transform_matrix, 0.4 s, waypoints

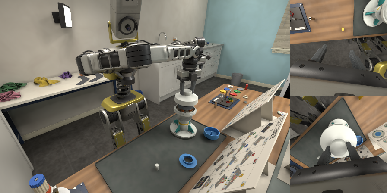R 357 156 264, 0 0 -100, 42 91 0, 49. L 251 403 276, 1 0 -100, -32 -95 -1, 70. Base. Camera 728 -448 578, -69 58 -44, 66 75 -3
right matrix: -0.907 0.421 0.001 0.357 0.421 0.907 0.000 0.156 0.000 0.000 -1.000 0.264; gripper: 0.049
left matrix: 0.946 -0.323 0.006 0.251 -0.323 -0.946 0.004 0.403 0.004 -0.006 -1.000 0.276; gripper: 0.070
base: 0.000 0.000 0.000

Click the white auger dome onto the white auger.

right matrix: -0.903 0.429 0.000 0.358 0.429 0.903 0.000 0.156 0.000 0.000 -1.000 0.227; gripper: 0.039
left matrix: 0.946 -0.323 0.006 0.251 -0.323 -0.946 0.004 0.402 0.004 -0.006 -1.000 0.276
